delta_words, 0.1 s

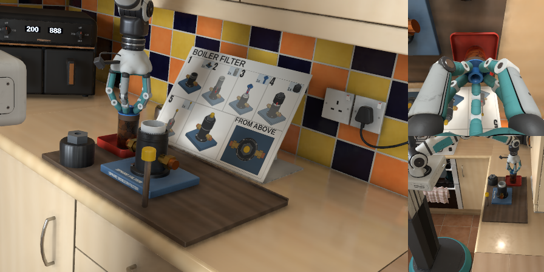R -159 347 1279, 0 100 0, 15 0 99, 30, tips 0 -23 146, 21 -7 147, 13 18 147, -14 19 147, -22 -7 147. Base. Camera 477, 3 30 95, 99 -11 0

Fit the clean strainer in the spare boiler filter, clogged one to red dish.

R close 9t500503500i495501500m498496500r503497500l504502500 B500500500
